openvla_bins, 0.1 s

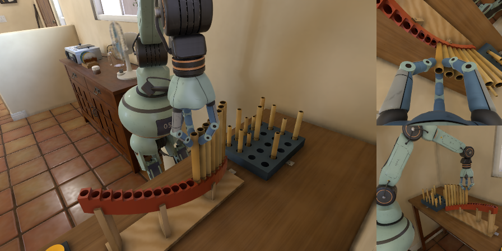R 13 28 470, 7 85 52, 69 -42 59, 14, tips 0 -15 146, 12 8 145, -13 8 146. Base. Camera 520, -7 -85 -52

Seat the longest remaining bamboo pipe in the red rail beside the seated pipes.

128 125 126 128 128 128 38 128 126 128 129 129 128 126 129 128 128 128 128
